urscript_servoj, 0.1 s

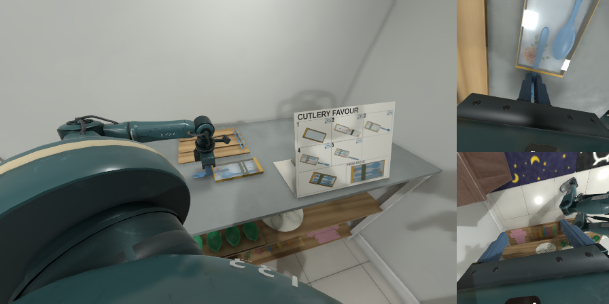R joints 13 135 -42 115 -41 53 104, 286 -481 166, 8 15 -98, -87 49 1, 107. L joints -10 80 -2 116 -104 84 -5, 335 423 19, -1 1 -100, -51 -86 0, 8. Torso joints 326. Base. Head 45 40. Camera 89 60 484, 54 54 -64, 71 -71 0
servoj([0.2193, 2.3525, -0.7267, 2.0059, -0.7185, 0.9308, 1.8085]) # right
rq_move(6) # right
servoj([-0.1758, 1.3942, -0.0291, 2.0198, -1.8200, 1.4728, -0.0815]) # left
rq_move(237) # left
set_torso([0.326])
set_base([0.000, 0.000, 0.0000])
set_head([0.7863, 0.6978])

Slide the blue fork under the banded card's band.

servoj([-0.1573, 1.3879, -0.0431, 2.0185, -1.8237, 1.4801, -0.0814]) # left
rq_move(255) # left
set_base([0.000, 0.000, 0.0002])
